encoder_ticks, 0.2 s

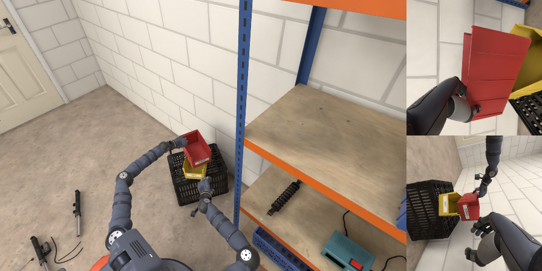R joints 99 6 -99 90 -143 40 -153, 597 184 545, 71 8 -70, 15 96 26, 36, tips 15 21 124, 21 72 125, 4 72 125, -12 72 121, -28 75 109. L joints 97 58 -105 54 93 -26 -48, 732 588 514, 44 55 -71, -84 53 -10, 0, tips 16 -38 124, 22 -51 126, 4 -50 125, -13 -49 121, -28 -49 109. Torso joints 155. Camera 109 -393 1707, 46 55 -70, 71 -70 -8
3175,2113,922,3073,420,2505,302,36,15,21,124,21,72,125,4,72,125,-12,72,121,-28,75,109,3154,2713,857,2660,3103,1754,1507,0,16,-38,124,22,-51,126,4,-50,125,-13,-49,121,-28,-49,109,155

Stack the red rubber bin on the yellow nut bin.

3175,2113,922,3072,421,2505,302,36,15,21,124,21,72,125,4,72,125,-12,72,121,-28,75,109,3117,2718,924,2628,3224,1733,1326,0,20,-69,109,19,-32,117,4,-46,123,-12,-44,118,-28,-49,109,155
